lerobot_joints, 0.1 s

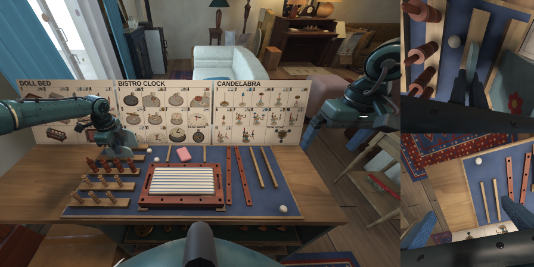R joints 130 67 -123 112 -75 89 -139, 401 -331 265, 0 -1 -100, 2 100 -1, 110. L joints 93 42 -119 67 104 -67 -68, 557 335 78, 0 0 -100, 100 0 0, 7. Torso joints 482. Base. Head 0 41. Camera 114 0 558, 75 0 -66, 0 -100 0
{"right_j1.pos": 129.9, "right_j2.pos": 67.5, "right_j3.pos": -123.1, "right_j4.pos": 112.2, "right_j5.pos": -75.3, "right_j6.pos": 89.1, "right_j7.pos": -138.6, "right_grip.pos": 100, "left_j1.pos": 93.2, "left_j2.pos": 41.7, "left_j3.pos": -118.8, "left_j4.pos": 67.2, "left_j5.pos": 103.6, "left_j6.pos": -66.6, "left_j7.pos": -68.1, "left_grip.pos": 7, "t1.pos": 481.9, "forward.pos": 0.0, "left.pos": 0.0, "turn_left.pos": 0.0, "pan.pos": 0.0, "tilt.pos": 41.3}

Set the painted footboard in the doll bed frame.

{"right_j1.pos": 129.9, "right_j2.pos": 67.5, "right_j3.pos": -123.2, "right_j4.pos": 112.2, "right_j5.pos": -75.3, "right_j6.pos": 89.1, "right_j7.pos": -138.6, "right_grip.pos": 100, "left_j1.pos": 97.4, "left_j2.pos": 43.2, "left_j3.pos": -117.7, "left_j4.pos": 70.9, "left_j5.pos": 103.3, "left_j6.pos": -70.7, "left_j7.pos": -64.4, "left_grip.pos": 0, "t1.pos": 482.0, "forward.pos": -0.2, "left.pos": 0.1, "turn_left.pos": 0.0, "pan.pos": -0.2, "tilt.pos": 41.2}
